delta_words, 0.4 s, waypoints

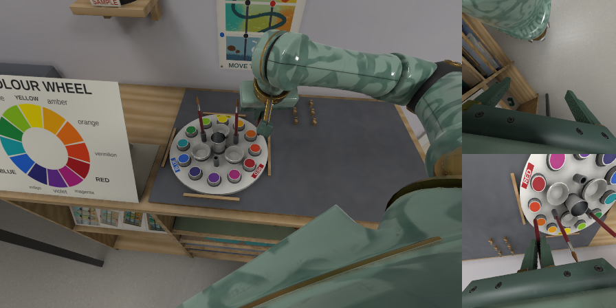R 72 373 381, -2 92 39, -100 0 -6, 8. L -314 722 -79, -3 100 9, -77 4 -63, 110. Base. Head -30 55. Camera 1347, 0 82 57, 100 0 0

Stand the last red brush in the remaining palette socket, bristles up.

R left 39 up 3 near 31 tipaway 8 ccw 26 tipleft 3 close 8 L right 0 B500500500 E501500
